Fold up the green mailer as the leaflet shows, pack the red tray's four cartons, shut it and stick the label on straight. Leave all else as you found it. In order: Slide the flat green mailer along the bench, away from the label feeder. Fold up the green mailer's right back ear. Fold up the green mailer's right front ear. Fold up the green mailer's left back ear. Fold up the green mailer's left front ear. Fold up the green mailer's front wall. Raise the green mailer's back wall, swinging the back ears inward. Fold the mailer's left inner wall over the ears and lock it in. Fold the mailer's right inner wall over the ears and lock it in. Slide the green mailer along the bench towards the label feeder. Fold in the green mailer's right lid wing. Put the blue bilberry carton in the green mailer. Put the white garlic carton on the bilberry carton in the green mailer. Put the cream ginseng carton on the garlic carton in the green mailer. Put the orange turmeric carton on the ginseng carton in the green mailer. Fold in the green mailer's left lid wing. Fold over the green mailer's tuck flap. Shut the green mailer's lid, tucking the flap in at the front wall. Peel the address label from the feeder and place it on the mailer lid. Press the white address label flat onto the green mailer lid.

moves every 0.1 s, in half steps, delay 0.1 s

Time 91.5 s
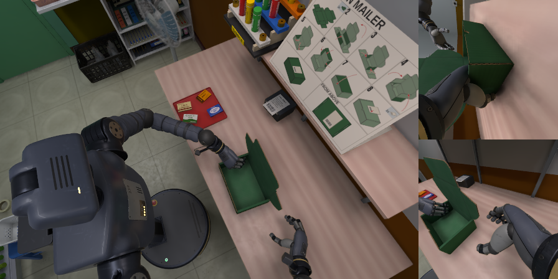C566 R550734259455574550575501566072t515503624i521590626m504590626r487591621l472592608e486719185 L516765335563575520468502595004t516468624i521448624m504448625r488447621l472447609e407727378

hold
hold
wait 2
R505504498
hold
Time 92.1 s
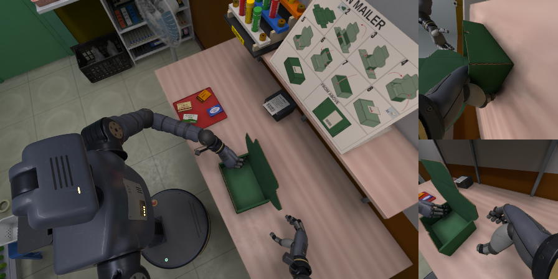C566 R550734259456575550575500566072t515503624i521590626m504590626r487591621l472592608e485719185 L516765335563575520468502595004t516468624i521448624m504448625r488447621l472447609e407727378

hold
R504502500
hold
R526508510507512503500t500492500i500508500m500508500r500508500l500507497 Lt502473490i499510496m500507497r500502499
R564516528520532509500t500486500i500513500m500516500r500515500l500511495 Lt503469487i499512495m501508496r500503499
R593522543528546515500t500487499r500512500l500510495 Lt503469486
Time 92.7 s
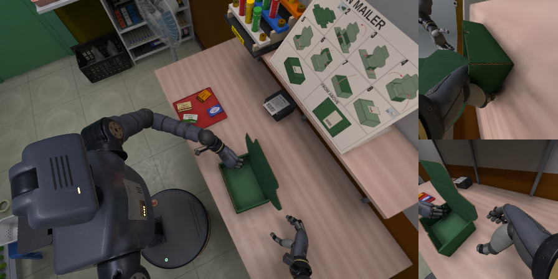C566 R554734260458572556579499561082t515499624i521596626m504595626r487595622l473596607e486721188 L515765335562576520468502595004t516467624i520448624m504448625r488447621l472447609e408727378

R602524547530552516500t500492499i500506499r500507500l499506497 Lt503469486i499512494
R585522550526548514500i500503499r500503500
R554518554523540513500
R518510557518530508500
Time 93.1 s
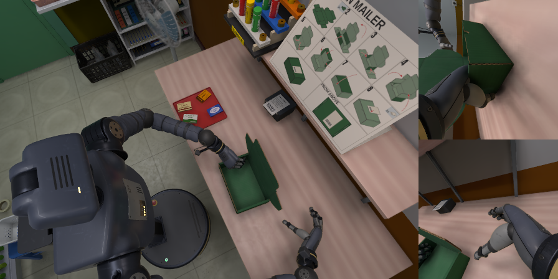C566 R572738271475554580595499530096t515488623i521605624m504606626r487606622l472604603e487725201 L515765335562576520468501595003t515467624i519449624m505448625r488447621l472447609e408727378

R485506557511518505500i500501500
R470504541505508503500
R473504516
R475504497
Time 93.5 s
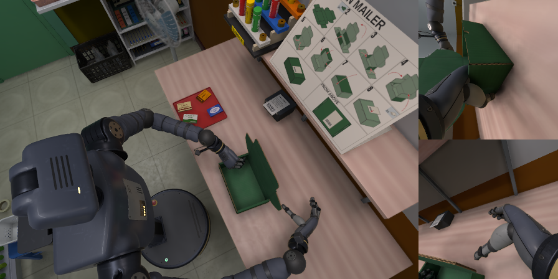C566 R569738281483547587598501519096t515488623i521606624m504606626r487607622l472604602e481730203 L515765335562576520468501595003t515467624i518448624m505448625r488447621l472447609e408727378

R475506488
R471508487
R468508488
R464508492
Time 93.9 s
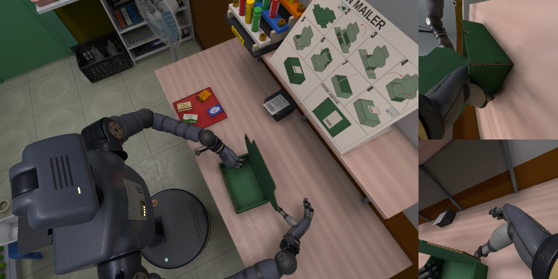C566 R562738279483547587598501519096t516490624i521606624m504606626r487607622l472604602e475733198 L515765335562576520468501595003t515467624i518448624m505448625r488447621l472447609e408727378

R459508499t499497499
R457508511
R461508528t500495498
R469506543t501494498
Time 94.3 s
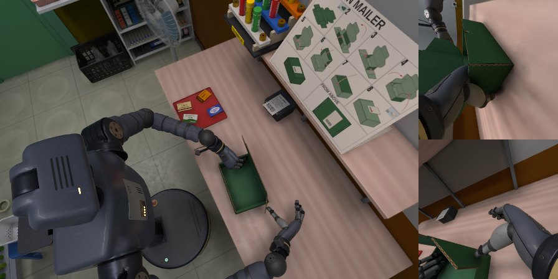C566 R553739279483547587598501519096t514491624i521606624m504606626r487607622l472604602e468735196 L515765334562576520469501595003t515467624i518448624m505448625r488447621l472447610e408727378

R482504553
R493504558t502495499
R503504561
R517504559500500500500t503498500
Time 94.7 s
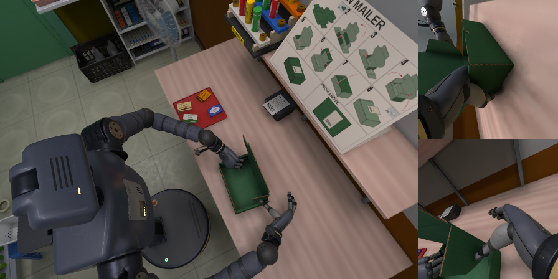C566 R549739289483547587598501519096t513486622i521606624m504606626r487607622l472604602e469737202 L515765334562576520468501595003t515467624i518448624m505448625r488447621l472447609e408727378

R529502555
R538502546t504501501
R539504536t504503502
R529506522t503505502
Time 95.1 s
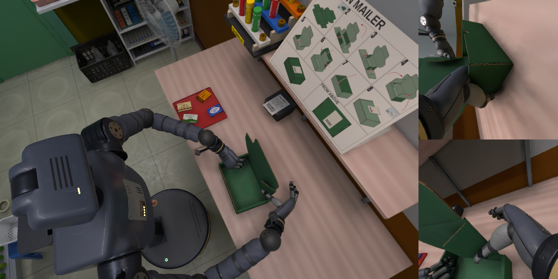C566 R555739298482547587598501520096t515482621i521606624m504606626r487607622l472604602e475735210 L515765335562576520468501595003t515467624i518448624m505448625r488447621l472447609e408727378

R517506515t502506502
Rt502507503
R505506509t502507503
hold
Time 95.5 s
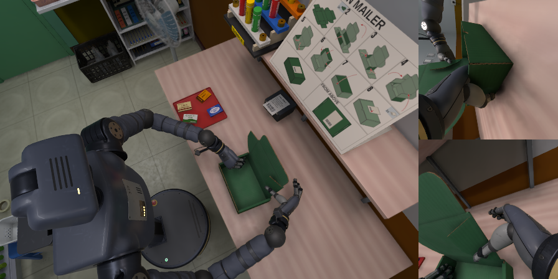C566 R557739300482547587598501520096t516485622i521606624m504606626r487607622l472604602e476735211 L515765335562576521467501594003t515467624i518448624m505448625r488448621l472448609e408728378

Rt501506502
hold
hold
hold
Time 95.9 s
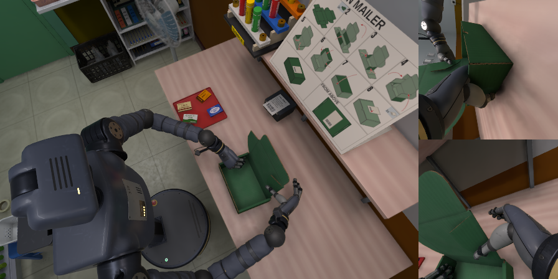C566 R557739300482547587598501520096t516488623i521606624m504606626r487607622l472604602e476735211 L515765335562576521467501594003t515467624i518448624m505448625r488448621l472448609e408728378

hold
Rt501503501
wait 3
Rt500502501
hold
hold
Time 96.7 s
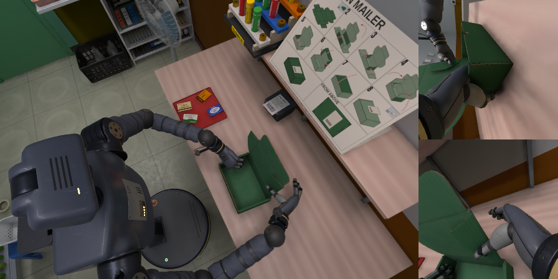C566 R557739300482547587598501520096t515488623i521606624m504606626r487607622l472604602e476735211 L515765335562576521467501594003t515467624i518448624m505448625r488448621l472448609e408728378

hold
R495504497
R473504481
R463504465t502502500
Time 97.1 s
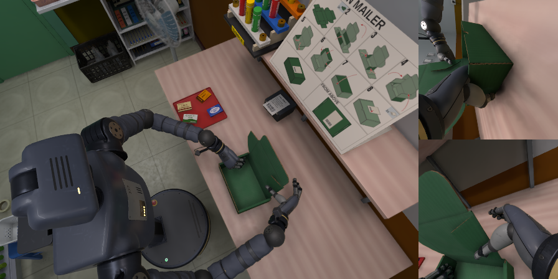C566 R555739299482547587598501520096t515489623i521606624m504606626r487607622l472604602e473736209 L515765335562576521467501594003t515467624i518448624m505448625r488448621l472448609e408728378

R470502455
R484504453t501500500
R496504456t501499500
R506504459t500498500
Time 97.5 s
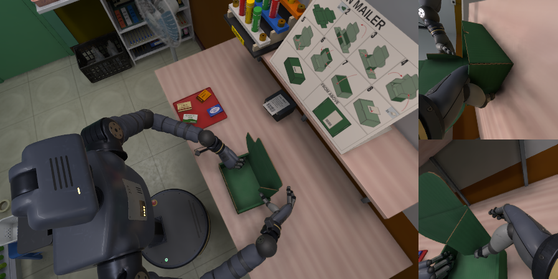C566 R549739289483547587598500519096t516490623i521606624m504606626r487607622l472604602e468737200 L515765334562576521467501594003t515467624i518448624m505448625r488447621l472448609e408728378

R511502463t499498500
R510502474
R508504488
R507504499
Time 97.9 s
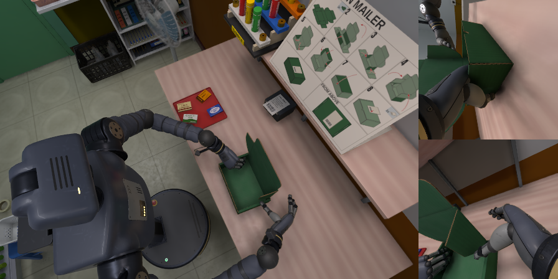C566 R550739282483547587598500519096t515488623i521606624m504606626r487607622l472604602e467736196 L515765334562576521467500594003t515467624i518448624m505448625r488447621l472448609e408728378

hold
hold
R504504502
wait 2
R503504503
hold
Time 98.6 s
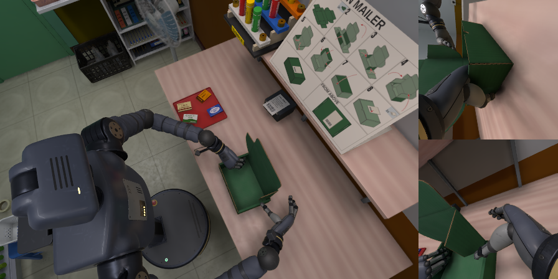C566 R550739282483547587598501519096t515488623i521606624m504606626r487607622l472604602e467736197 L515765334562576521467501594003t515467624i518448624m505448625r488447621l472448609e408728378

R504504502
hold
R506502492498498499500t500508501i500496501m500496499r500496500l500497502 L500532500t502477492i501510496m500506497
R517502453490488498500t500516501i500488501m500488499r500488500l501491505 L500522500t501492498i501503499m500502499r500501500l500501500
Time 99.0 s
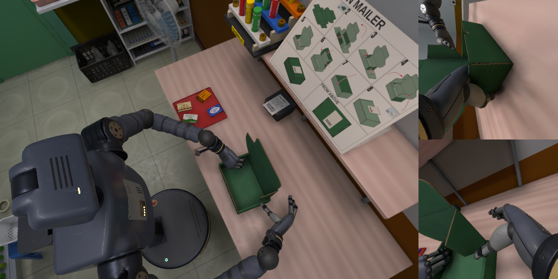C566 R550739283483547587598501519096t515488623i521606624m504606626r487607622l472604602e467736197 L515765334562576521467501594003t515467624i518448624m505448625r488447621l472448609e408728378

R524500414481476493500t500515501i500487501m500488500r500488500 L498512499t500501500i500499500m500499500r500499500l500499500
R516498413475468482500t500512500i500488500m500487500r500488500l501491504 L500506500t500502500i499498500m500498500r500498500l500498500
R495496434472464474500t499513500i500489500m500487501r500488500l500492503 L500500500t500503500i499497500m500497500r500496500l501497500
R479496459471464467500t500514500i500489500m500488500r500488500l500491502 L498498499t500503500i499496500m500496500r500495500l500495500
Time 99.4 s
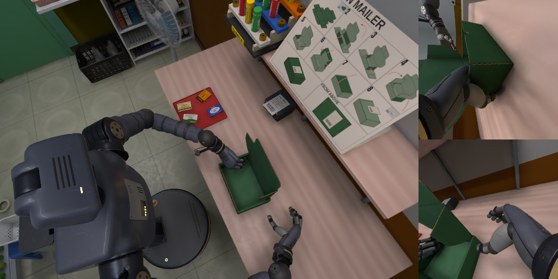C566 R552740267473561575593496537069t515506624i521590625m504590625r487591622l473593608e474728185 L516765334562575522467500594008t516470624i518446624m505446625r488446621l472446609e407728378

R472498476470464464500t500514500i500489500m500488500r500488500l500488501 L496492500501500494500t499510499i500487500m500485500r500485500l500485500
R466500487470464464500t500510500i500488500m500488500r500488500l500488500 L487462500492498503500t500516499i500480501m500482500r500482500l500478500
R464498488471464462500t500507500i500488500m500489500r500488500l500489500 L476426500481494513500t500522500i501476501m500473500r500478501l500477501
R463498490473464463500t500505499i500496500m500498500r500494500 L476392495473480534500t500522500i501474501m499479501r500476500l498474498
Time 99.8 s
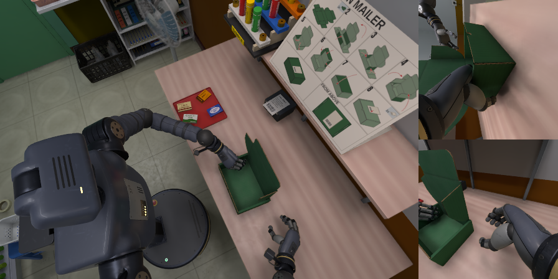C566 R546740261475582552577484562038t515522625i521575626m504575625r487576622l473578609e475723178 L513759334561577519466503594037t515482624i518430625m505429625r488429622l472427610e406725381

R461500489473464463500t500500499i500497500m500497500r500497500l500498500 L476382500470470556500t500514500i502481500m499483500r500482500l500483497
R463502490473466463500t500504499i500496499m500498499r500499500l500498500 L466420540471478572500i502489500m499490500r500488499e563462525
R463504489471466462500t501513497i500490498m500494499 L454470589474494576500l501497499e533450539
R462502491471464462500t500500501i500498500m500499500r500499500 L453498621478502556500i501499500l501500500e498452543
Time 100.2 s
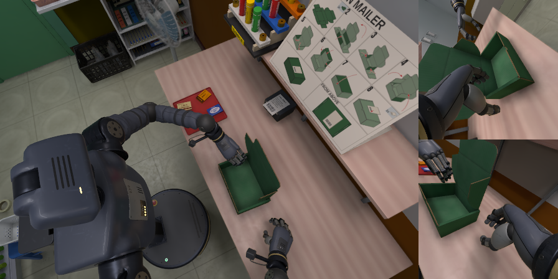C566 R539740258487594531555481581031t515524624i521570625m504571625r487571622l473574609e475720174 L506742337528595510451505587075t515499624i520408625m504409625r487408622l472407608e415721384

R459502492472464465500t500505499i500497500m500497500 L458506635488502532500l501500500
R458502491472466465500t499493502i500505501m500501501 L463512637496502514500l500499500
R461502489474468466500 L468514635498502504500
R476502491483478479500 L471516634500504500500
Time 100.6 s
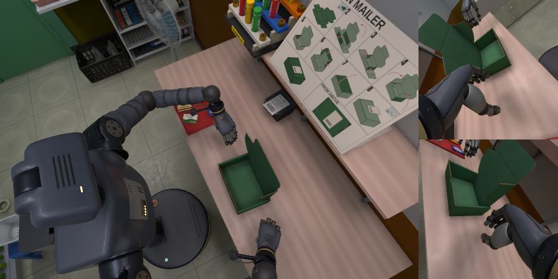C566 R532741255509599509528488595022t515530623i521566625m504568625r487570622l473573609e474715168 L496742363500600500451500587078t515500624i521407625m504407625r487406621l473406607e411711393

R493502497494492493500i500501500 L471516634
L471520634502502501500
L473526629502502501500
L477556602
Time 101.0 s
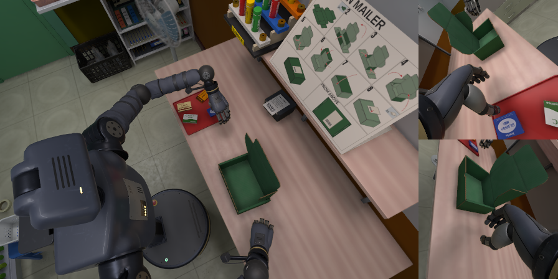C566 R529741254518598503517493598029t514525625i521569625m504569626r487570622l473573609e473714166 L489747396500600499453501588078t515500624i521407625m504407625r487406621l472406607e407705398

L485580570502502501500
L491564533
hold
L500502500
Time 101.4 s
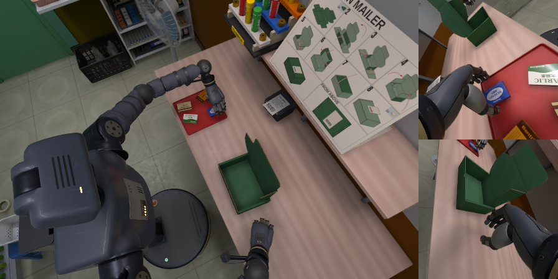C566 R529741254518598503518493598029t514525625i521569625m504569626r487570622l473573609e473714166 L486759409500600499454501589078t515500624i521407625m504407625r487406621l472406607e410706396

hold
hold
hold
R500500500 L500500500
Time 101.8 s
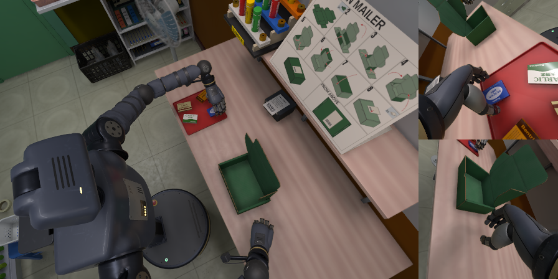C566 R529741254518598504518493598029t514525625i521569625m504569626r487570622l473573609e473714166 L486759409500600500454500589078t515500624i521407625m504407625r487406621l472406607e410706396

R496498498 L496496498
hold
R498498499
hold
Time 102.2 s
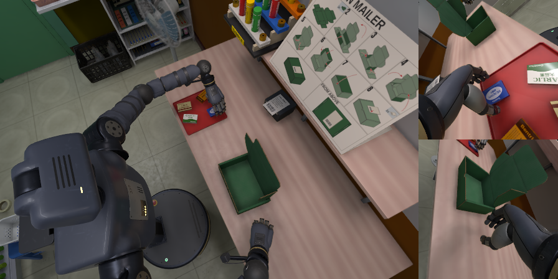C566 R529741253518598504518493598029t514525625i521569625m504569626r487570622l473573609e473714166 L486758409500600500454500589078t515500624i521407625m504407625r487406621l472406607e409706396

hold
L501516498t500495500i500504500m500503500r500504500l500504501
L501532498t500493500i500505500m500505500r500506500l500505502
L499538497t500493500i500505500l500506501
